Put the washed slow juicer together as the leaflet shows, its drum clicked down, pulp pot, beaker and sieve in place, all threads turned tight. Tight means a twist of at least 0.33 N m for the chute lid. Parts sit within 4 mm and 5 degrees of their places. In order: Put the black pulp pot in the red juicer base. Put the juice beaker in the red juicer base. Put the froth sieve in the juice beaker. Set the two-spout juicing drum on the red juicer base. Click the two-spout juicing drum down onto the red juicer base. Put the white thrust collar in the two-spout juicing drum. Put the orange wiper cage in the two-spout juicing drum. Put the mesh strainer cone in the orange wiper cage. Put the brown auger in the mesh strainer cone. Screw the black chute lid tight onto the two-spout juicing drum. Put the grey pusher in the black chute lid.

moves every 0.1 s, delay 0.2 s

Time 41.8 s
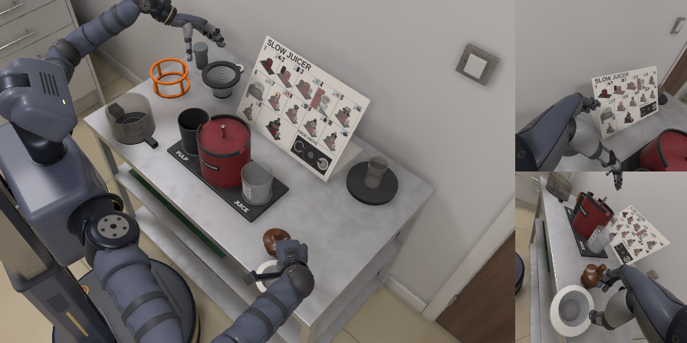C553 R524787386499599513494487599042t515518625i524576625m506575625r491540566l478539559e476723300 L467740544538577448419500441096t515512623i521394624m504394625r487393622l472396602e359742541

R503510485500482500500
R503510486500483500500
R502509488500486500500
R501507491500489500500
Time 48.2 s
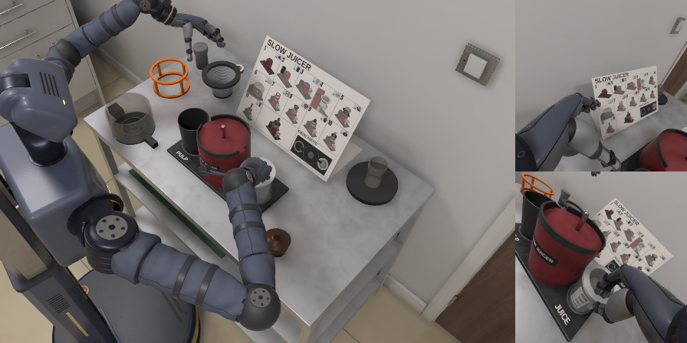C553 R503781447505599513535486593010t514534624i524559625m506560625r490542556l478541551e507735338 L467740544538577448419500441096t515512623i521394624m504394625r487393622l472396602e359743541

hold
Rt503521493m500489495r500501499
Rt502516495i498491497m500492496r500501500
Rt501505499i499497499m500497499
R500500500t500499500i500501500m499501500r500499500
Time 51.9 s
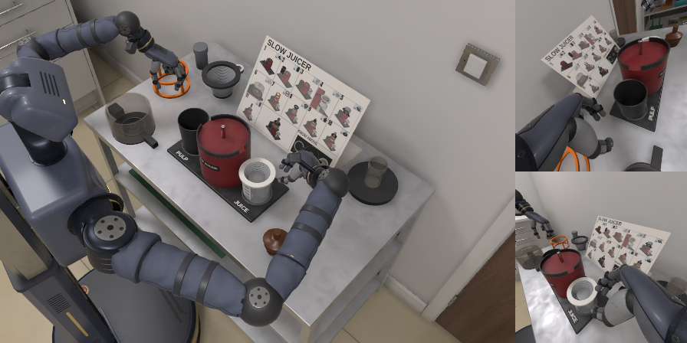C553 R525756437440578516525500597026t515526624i524567626m506567625r490540566l479539560e507731339 L434766530493598480400492495042t515481624i524424625m506425625r490460566l479461560e337738537

R500500500500500500500 L477518489509512505500
L479516490508511505500
L483513491506509504500
L488509494505506503500
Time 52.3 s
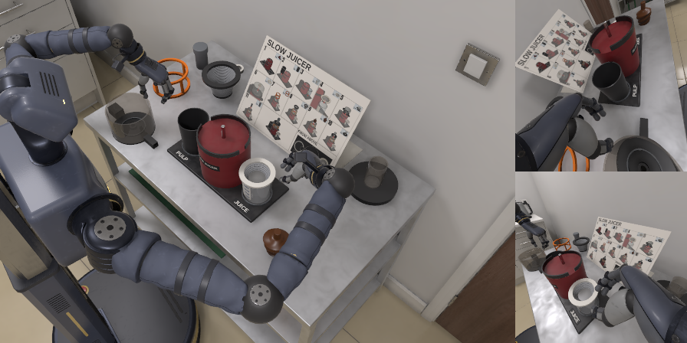C553 R525755437438577515524500597026t515526624i524567626m506567625r490540566l479539560e508731341 L424773526484599495402485510042t515482624i524424625m506425625r490460566l478461560e330735535

L494505497
hold
hold
hold
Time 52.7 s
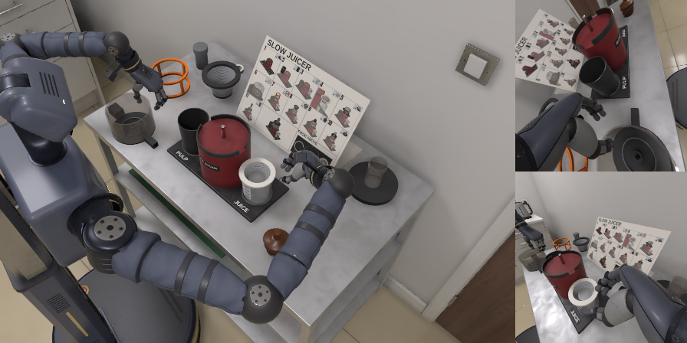C553 R525755437438577515524500597026t515526624i524567626m506567625r490540566l479539560e508731340 L419778524480598504404479518042t515482624i524424625m506425625r490460566l478461560e327732533

L499507500t500495500i500505500m500505500
L498516500
L498522501t500495500i500505500m500505500
L498524501500501500500t500496500i500505500m500505500
L498523500t500496500i500505500m500505500
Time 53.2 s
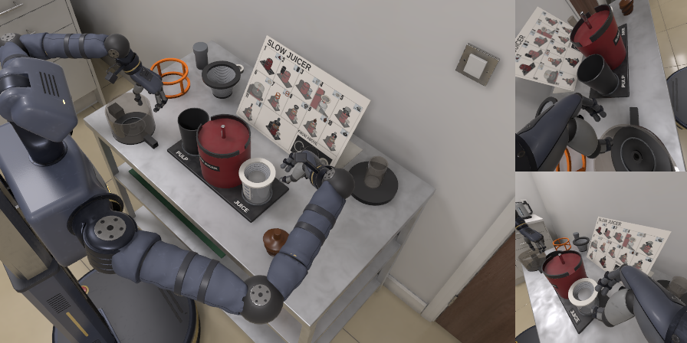C553 R525755437438577515524500597026t515526624i524567626m506567625r490540566l479539560e508731340 L418781524479598504404479518036t515479624i524428626m506428625r490460566l478461560e326732533

L498520500t500496500i500505500m500505500
L498516500t500496500i500506500m500505500
L499511500t500496500i500505500m500505500
Lt500496500i500506500m500505500
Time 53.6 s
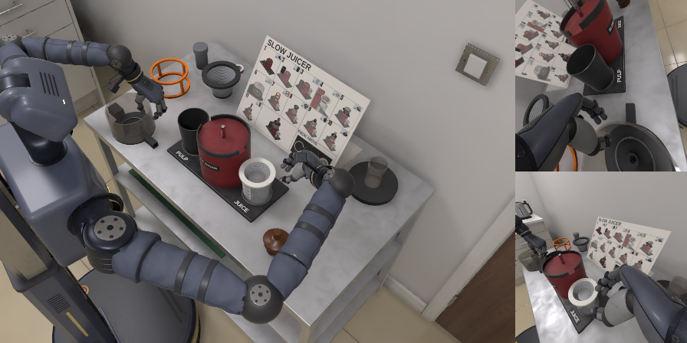C553 R525755437438577515524500597026t515526624i524567626m506567625r490540566l479539560e508731340 L418790524479598504404479519027t515475624i524433626m506433625r490460566l478461560e326733533

L500501500t500495500i500506500m500505500
L500500500t500495500i500506500m500505500
Lt500495500i500506500m500505500
Lt500495500i500506500m500505500
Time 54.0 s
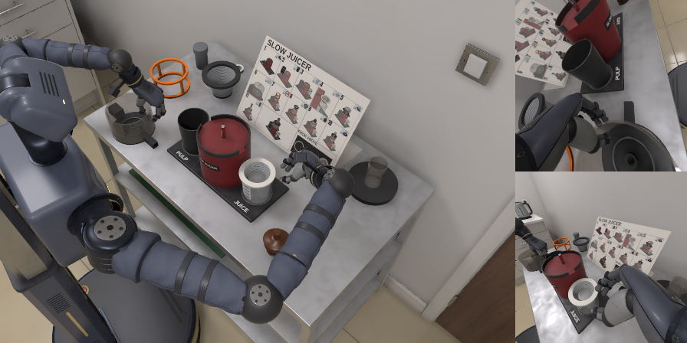C553 R525755437438577515524500597026t515526624i524567626m506567625r490540566l479539560e508731340 L417794524480598504404479519014t515469624i524441626m506440625r490460566l478461560e325734532

Lt499495500i500503500m500505500
Lt499495500i500501499m500500499
Lt500495500
Lt501491497i499507498m500506498l500500499
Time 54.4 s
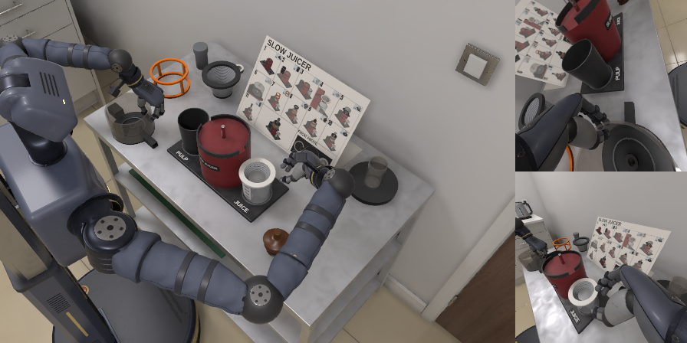C553 R525755437438577515524500597026t515526624i524567626m506567625r490540566l479539560e508731340 L417794524480598504404479519004t516464625i524446626m506445626r490460566l478461560e325734532

Lt504472486i496517493m499516493r500499498l501499498
L500498500t507457472i493526487m498524486r500500497l501500497
L500490500t508453466i491526485m497524483r500500497l501499497
L502479499t508452465i490525486m497524483r500500497
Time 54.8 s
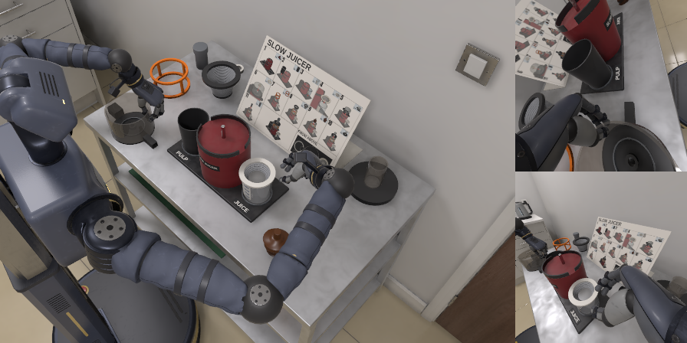C553 R525755437438577515524500597026t515526624i524567626m506567625r490540566l479539560e508731340 L417794524480598504404479519000t515460624i525448626m506448625r490460565l478461559e325734532

L506468494m497525483r500500497l501500498
L511460488t509453466i492526485r500500497l500500498
L517458481r500500497l500500498e527514510
L522460476e539519513
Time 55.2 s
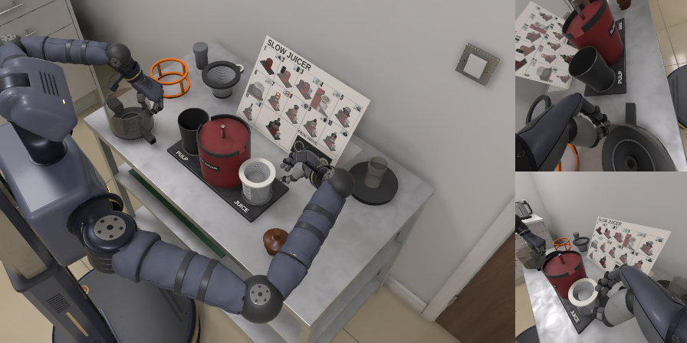C553 R525755437438577515524500597026t515526624i524567626m506567625r490540566l479539560e508731340 L418786523480598504404480519000t515460624i524449625m506448625r490460561l479460556e326733533

L525462474r500499497l500499498e548519514
L525463474e554515513
L525462474e558507511
L525462474m497525482r499499499l500499498e560500508
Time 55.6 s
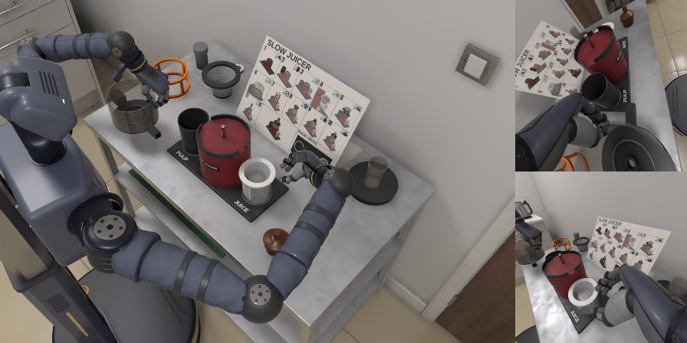C553 R525755437438577515524500597026t515526624i524567626m506567625r490540566l479539560e508731340 L427769514481598504404480519000t515460624i524449625m506448625r490460558l479460553e340740538

L525462474e559493505
L525463473
L528465474r500498499e554478499
L531467475e549469496
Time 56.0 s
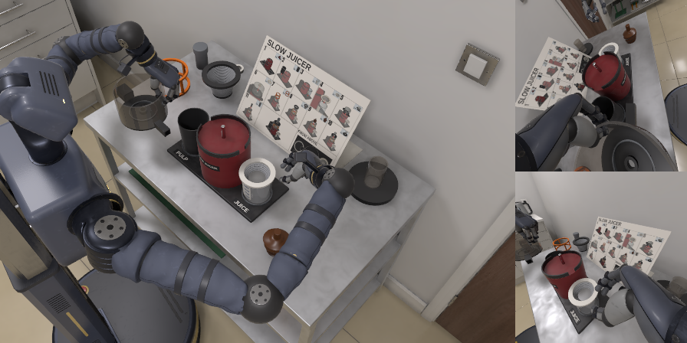C553 R525755437438577515524500597026t515526624i524567626m506567625r490540566l479539560e508731340 L437755504480598504404480519000t515460624i524449625m506448625r490459557l478459551e365740541

L535471477e544464493
Re500501500 L539475478e542469489
L543481480e543477485
L546486483e544486481
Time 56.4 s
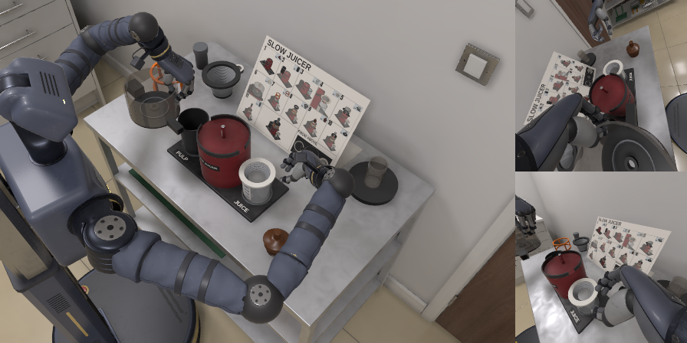C553 R525755437438577515524500597026t515526624i524567626m506567625r490540566l479539560e508731340 L452739492480598504404479519000t515460624i524449625m506448625r490457556l478458551e386728540

L548492486e541489479
L549495488
L549498489
L549499490
